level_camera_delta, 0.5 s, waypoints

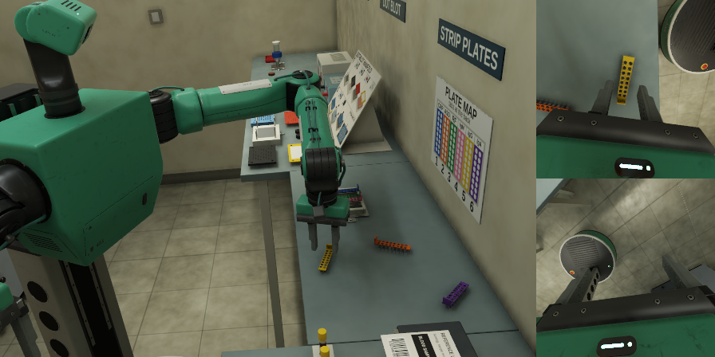R -372 445 395, 0 100 0, -42 0 -91, 110. L 73 644 918, 0 100 0, -94 0 34, 38. Base. Camera 694, -4 45 89, 100 9 0

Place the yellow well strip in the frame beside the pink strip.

R500500500500500500500 L501527500499499500500 B500500500
